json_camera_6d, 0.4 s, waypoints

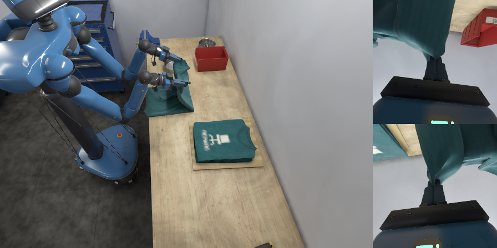R -25 -235 1216, 87 5 49, -27 -79 55, 5. L -53 -415 1345, 90 26 35, 1 -81 58, 4. Base. Camera 1991, 3 -58 -81
{"right": {"position": [-0.025, -0.235, 1.216], "rotation": [-0.417, 0.615, 0.669, -0.271, -0.787, 0.554], "gripper": 0.005}, "left": {"position": [-0.053, -0.415, 1.345], "rotation": [-0.434, 0.520, 0.736, 0.013, -0.813, 0.583], "gripper": 0.004}, "base": [0.000, 0.000, 0.000]}

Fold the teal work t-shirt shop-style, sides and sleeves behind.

{"right": {"position": [-0.045, -0.214, 1.240], "rotation": [-0.401, 0.617, 0.677, -0.271, -0.786, 0.556], "gripper": 0.007}, "left": {"position": [-0.075, -0.399, 1.371], "rotation": [-0.418, 0.524, 0.742, 0.014, -0.813, 0.582], "gripper": 0.006}, "base": [0.000, 0.000, 0.000]}
